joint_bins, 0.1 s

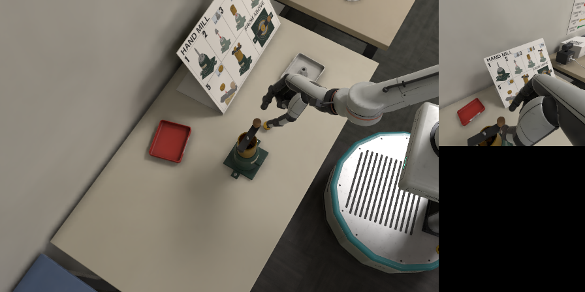R joints -26 -3 125 -71 36 135, 625 182 1026, 49 43 -76, 57 -82 -10, 21, tips 22 37 177, 21 96 178, 9 62 106, -14 57 94, -31 56 85. Torso joints 463. Camera 540 695 2119, 16 -32 -94, -93 -36 -3

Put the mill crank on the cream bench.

128 129 128 127 126 130 39 128 128 128 128 128 128 128 128 128 128 128 128 128 128 128 128
